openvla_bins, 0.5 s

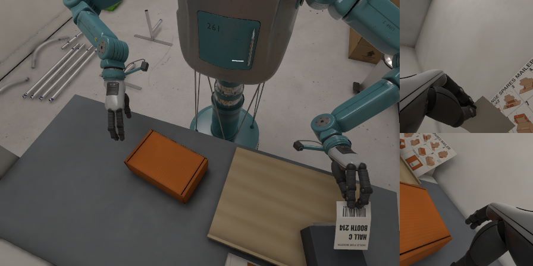R -234 -24 708, 2 76 65, -1 65 -76, 93, tips 15 -7 124, 21 101 126, 4 100 126. L 344 157 515, -1 98 -21, 3 21 98, 0, tips 16 -42 123, 21 -50 125, 4 -50 125. Base. Camera 1499, -3 -53 -85

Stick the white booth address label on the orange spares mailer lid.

128 128 128 128 128 128 199 128 137 128 128 120 128 128 120 128 104 120 135 128 132 134 0 128 129 129 128 129 127 128 128 128 128 128 128
